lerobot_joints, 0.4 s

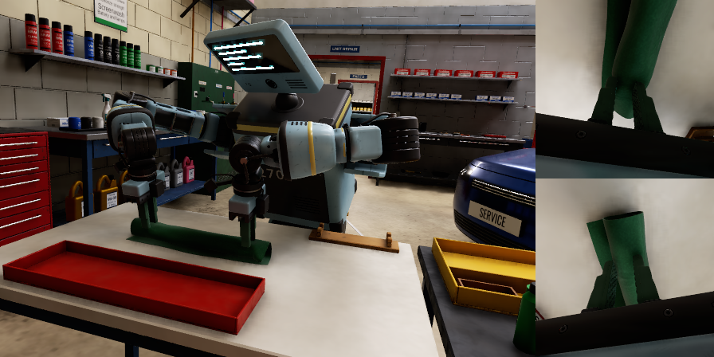R joints 139 38 -113 97 109 -84 137, 503 -209 51, -20 -3 -98, -97 -13 20, 21. L joints 132 23 -102 96 109 -82 -12, 473 64 51, -20 -4 -98, -97 -12 20, 21. Torso joints 306. Base. Camera 1201 439 354, -89 -41 -19, -43 90 6
{"right_j1.pos": 139.0, "right_j2.pos": 37.9, "right_j3.pos": -112.5, "right_j4.pos": 97.4, "right_j5.pos": 109.3, "right_j6.pos": -83.7, "right_j7.pos": 136.7, "right_grip.pos": 19, "left_j1.pos": 132.2, "left_j2.pos": 22.5, "left_j3.pos": -102.2, "left_j4.pos": 96.4, "left_j5.pos": 109.1, "left_j6.pos": -81.8, "left_j7.pos": -12.0, "left_grip.pos": 19, "t1.pos": 306.4, "forward.pos": 0.0, "left.pos": 0.0, "turn_left.pos": 0.0}

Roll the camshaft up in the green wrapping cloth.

{"right_j1.pos": 141.1, "right_j2.pos": 37.7, "right_j3.pos": -113.1, "right_j4.pos": 97.2, "right_j5.pos": 102.7, "right_j6.pos": -76.9, "right_j7.pos": 137.7, "right_grip.pos": 16, "left_j1.pos": 135.0, "left_j2.pos": 22.3, "left_j3.pos": -103.4, "left_j4.pos": 96.0, "left_j5.pos": 100.9, "left_j6.pos": -79.7, "left_j7.pos": -11.2, "left_grip.pos": 18, "t1.pos": 304.5, "forward.pos": 0.0, "left.pos": 0.1, "turn_left.pos": 0.0}
